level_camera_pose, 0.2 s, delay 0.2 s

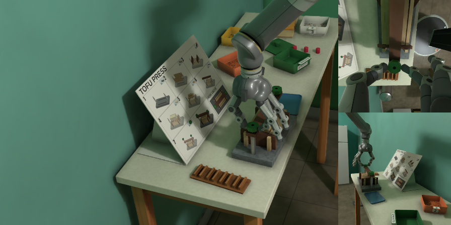R 152 870 1194, 0 100 0, 87 0 -49, 34, tips 0 -30 175, 30 95 176, 0 27 178, -30 95 176. Base. Camera 1015, -7 55 83, 99 12 0
R538718549500600500587500451034t500500500i500500500m500500500r500500500 B500500500

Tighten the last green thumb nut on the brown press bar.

R538717549500600499594500535050t500493501i500520489m500508500r500523487
